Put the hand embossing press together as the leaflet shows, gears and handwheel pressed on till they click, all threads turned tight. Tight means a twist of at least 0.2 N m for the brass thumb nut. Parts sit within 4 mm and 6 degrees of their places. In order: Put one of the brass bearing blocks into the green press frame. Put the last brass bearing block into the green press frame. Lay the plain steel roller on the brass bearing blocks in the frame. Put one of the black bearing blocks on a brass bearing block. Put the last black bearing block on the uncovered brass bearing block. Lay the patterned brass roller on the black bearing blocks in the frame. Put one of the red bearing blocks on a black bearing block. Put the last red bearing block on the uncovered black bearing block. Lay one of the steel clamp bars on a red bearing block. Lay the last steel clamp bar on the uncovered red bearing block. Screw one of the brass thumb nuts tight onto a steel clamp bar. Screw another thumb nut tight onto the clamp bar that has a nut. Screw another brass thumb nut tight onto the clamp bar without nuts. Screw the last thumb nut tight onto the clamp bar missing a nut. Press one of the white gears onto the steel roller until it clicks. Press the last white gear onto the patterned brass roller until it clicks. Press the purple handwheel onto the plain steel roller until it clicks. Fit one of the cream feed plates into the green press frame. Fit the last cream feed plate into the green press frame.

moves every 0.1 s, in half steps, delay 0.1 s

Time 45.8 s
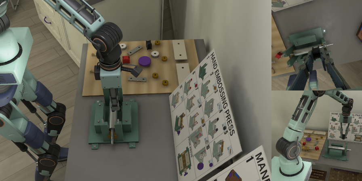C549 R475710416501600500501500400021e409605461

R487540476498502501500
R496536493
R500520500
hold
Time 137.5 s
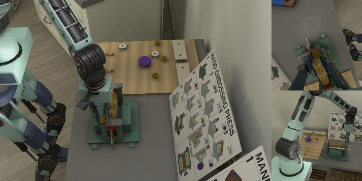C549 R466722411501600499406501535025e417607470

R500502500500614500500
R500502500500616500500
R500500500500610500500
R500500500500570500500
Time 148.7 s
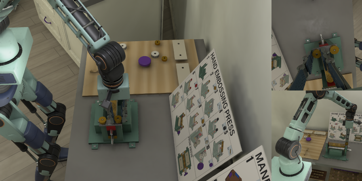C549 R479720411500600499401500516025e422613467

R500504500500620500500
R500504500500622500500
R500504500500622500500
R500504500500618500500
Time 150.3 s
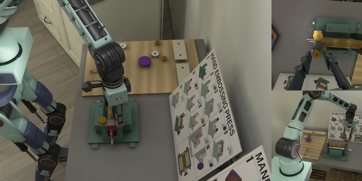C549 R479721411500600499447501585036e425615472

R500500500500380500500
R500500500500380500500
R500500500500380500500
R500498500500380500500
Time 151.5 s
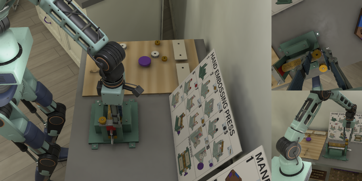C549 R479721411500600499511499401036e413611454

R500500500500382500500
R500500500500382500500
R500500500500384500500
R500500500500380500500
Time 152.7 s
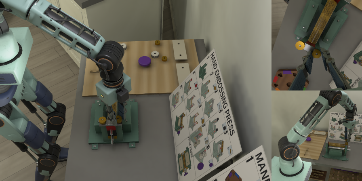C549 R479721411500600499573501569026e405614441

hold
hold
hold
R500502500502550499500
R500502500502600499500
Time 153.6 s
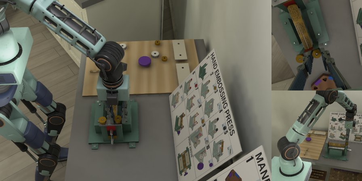C549 R479721411501600499596499471025e409612448

R500502500500616500500
R501502502500616500500
R501502502500618500500
R500502500500620500500
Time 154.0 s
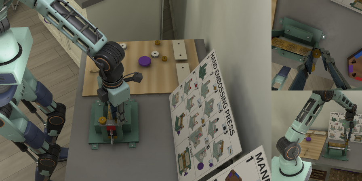C549 R479721411501600499538499407025e413611454

R500502500500618500500
R502502499500618500500
R502502499500618500500
R502502499500618500500
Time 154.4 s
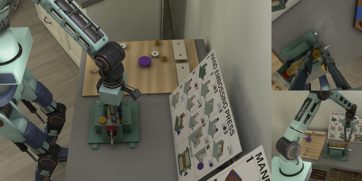C549 R479721411500600499451499413025e417611459

R502502499500618500500
R502502499500618500500
R502502499499618498500
R502502499499618498500
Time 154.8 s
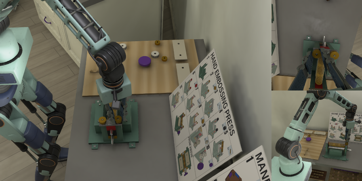C549 R479721412500600500402500483025e421613465

R500502497499620498500
R500502497500620500500
R499502498500620500500
R499502498500618500500
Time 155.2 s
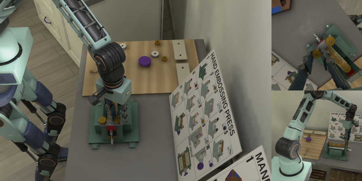C549 R479721412501600500425501567025e425614470

R499502498500618500500
R499502498498618501500
R499502498498620501500
R499502498500610500510
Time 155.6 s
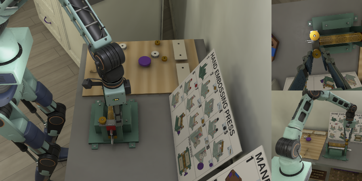C549 R479721412501600500506500600025e429618476

R499500498500568500500
hold
R501500502498502501500
R501502502498492501500
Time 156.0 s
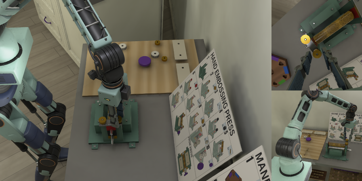C549 R479721411501600499536500593036e431619478

R500502500500450500500
R499500498500406500500
R500498500500386500500
R500498500500380500500
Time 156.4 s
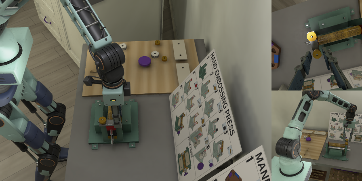C549 R479721411501600499478501598036e428616474

R500500500500380500500
R500500500500382500500
R500500500500382500500
R500500500500382500500
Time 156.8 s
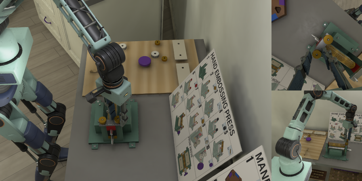C549 R479721411501600499410501543036e423614469

R500500500500382500500
R500500500500382500500
R500500500498380501500
R500500500498380501500
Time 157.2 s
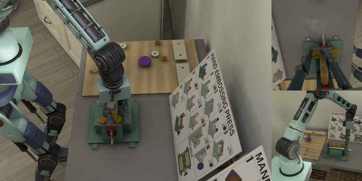C549 R479721411501600499410500457036e419612463

R500500500500382500500
R500500500501382502500
R500500500501380502500
R500500500500382500500
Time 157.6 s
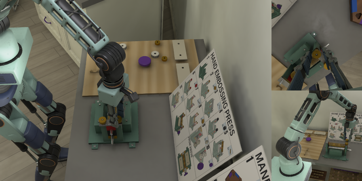C549 R479721411500600499478499402036e416612457

R500500500500384500500
R500500500500382500500
R500500500500380500500
R498500501500382500500
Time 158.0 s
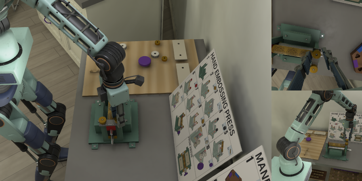C549 R479721411501600499562499422036e412611452

R498500501500382500500
R500500500500380500500
R500500500500382500500
R500500500500382500500
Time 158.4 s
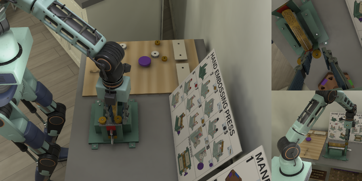C549 R479721411501600499600499500036e408612446

R500502500500382500500
R502500499500390500478
R500500500500430500500
hold
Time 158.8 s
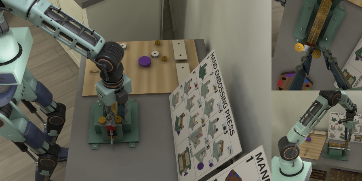C549 R479721411501600499574500568026e405614441

hold
hold
hold
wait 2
R500502500500550500500
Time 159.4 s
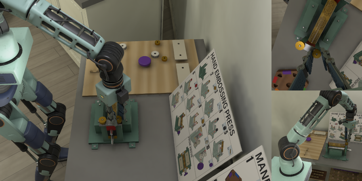C549 R479721411501600499573500568026e405614441

R500502500500600500500
R500502500500616500500
R500502500500616500500
R500502500500618500500
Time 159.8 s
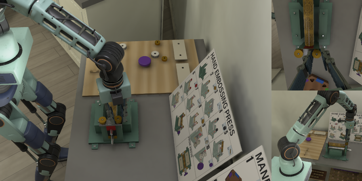C549 R479721411501600499600499506026e408612446

R500502500500620500500
R501502502500622500500
R501502502500620500500
R501502502500618500500
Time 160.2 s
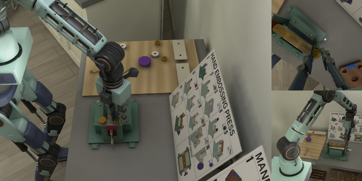C549 R479721411500600499566499425026e412611452

R500502500500618500500
R500502500500620500500
R502502499500618500500
R502502499500618500500
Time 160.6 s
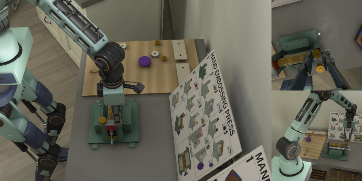C549 R479721411500600499483499401026e416611458

R502502499500620500500
R502502499500618500500
R502502499500620500500
R502502499499620498500
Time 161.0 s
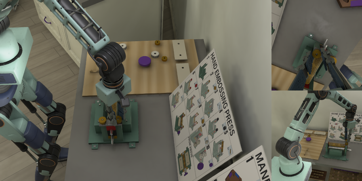C549 R479721412500600500412500452026e420612464

R500502497499618498500
R500502497500616500500
R500502497500616500500
R499502498500618500500
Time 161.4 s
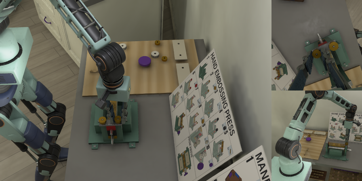C549 R479721412500600500407500538026e424614469

R499502498498620501500
R499502498498620501500
R499502498500618500500
R499502498500618500500
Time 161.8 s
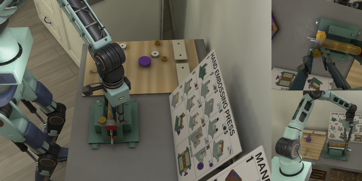C549 R479721412501600500473500596026e428617475

R499500498500610500510
R499500498498568501500
R500500500498524501500
R501502502500504500500
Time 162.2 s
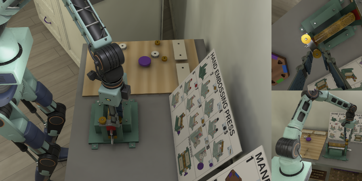C549 R479721411501600499535501594036e431619478

R500502500500492500500
R499500498500450500500
R500500500500404500500
R500500500500384500500
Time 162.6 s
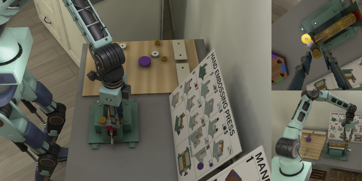C549 R479721411501600499512501599036e429617476

R500498500498380501500
R500498500498380501500
R500500500500382500500
R500500500501384502500
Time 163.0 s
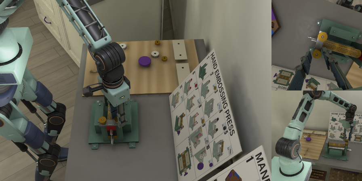C549 R479721411501600499429501570036e424614470

R500500500501382502500
R501500502500382500500
R500500500500382500500
R500500500500380500500
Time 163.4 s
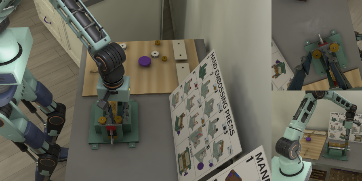C549 R479721411501600499401500488036e420612465

R500500500500382500500
R500500500500382500500
R500500500500382500500
R500500500500382500500
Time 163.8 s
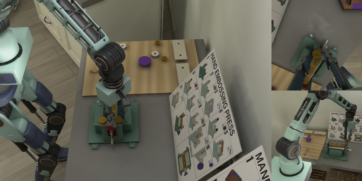C549 R479721411501600499447500415036e416611459

R500500500500382500500
R500500500498382501500
R500500500498384501500
R500500500500384500500
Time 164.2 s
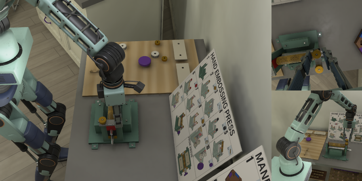C549 R479721411500600499534499406036e413611453

R500500500501382502500
R500500500501382502500
R500500500500382500500
R498502501500382500500
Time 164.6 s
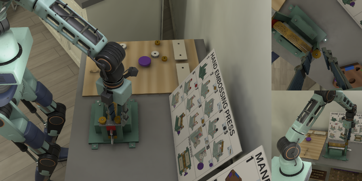C549 R479721411500600499594500466036e409612447

R498502501500380500500
R500500500500382500500
R502498499500390500478
R500500500500432500500
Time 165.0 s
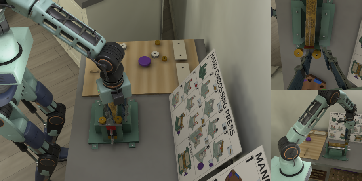C549 R479721411500600499585500552035e406614442

R500502500500476500500
hold
hold
hold
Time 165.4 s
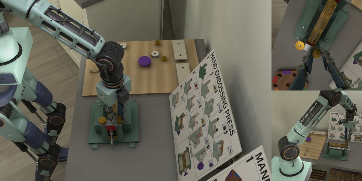C549 R479721411501600499573500569026e405614441

R500502500500550500500
R500502500500600500500
R498502501502616499500
R498502501502620499500
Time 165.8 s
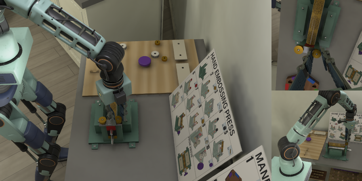C549 R479721411500600499596500527026e407613445

R500502500500618500500
R501502502500620500500
R501502502500620500500
R501502502500620500500
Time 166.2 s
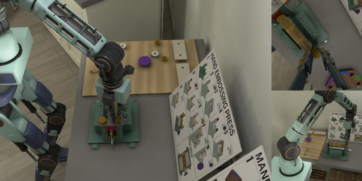C549 R479721411501600499581499442026e411611451

R501502502500618500500
R501502502500618500500
R502502499500618500500
R502502499500620500500
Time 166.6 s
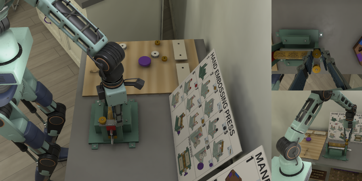C549 R479721411500600499505499400026e415611457

R502502499500618500500
R502502499500618500500
R502502499500620500500
R502502499500618500500
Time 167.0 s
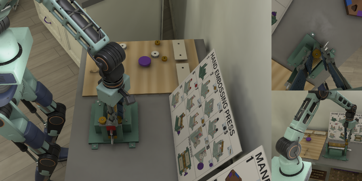C549 R479721412500600499426500433026e419612462

R502502499499620498500
R500502497499618498500
R500502497499618498500
R500502497500618500500
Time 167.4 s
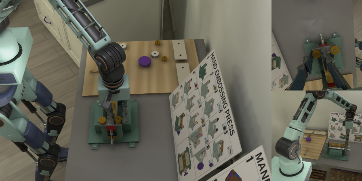C549 R479721412500600499401500517026e423614468

R500502497500618500500
R499502498499618498500
R499502498499620498500
R499502498498618501500
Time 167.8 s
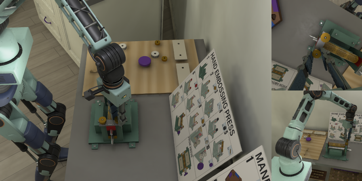C549 R479721412501600500452501588026e427616473

R499502498498618501500
R499502498500612500510
R499500498500570500500
hold
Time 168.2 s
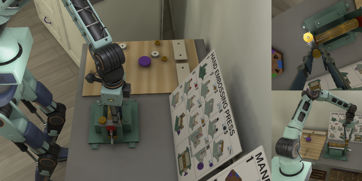C549 R479722411501600500532500595029e431619478

hold
R501502502500492500500
R500502500500450500500
R499500498498406501500
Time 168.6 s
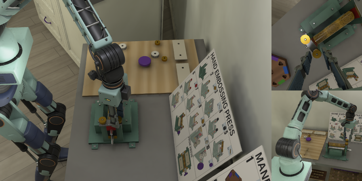C549 R479722412501600500529500596036e430619477

R500498500498386501500
R501498502500382500500
R500500500500384500500
R500500500500384500500
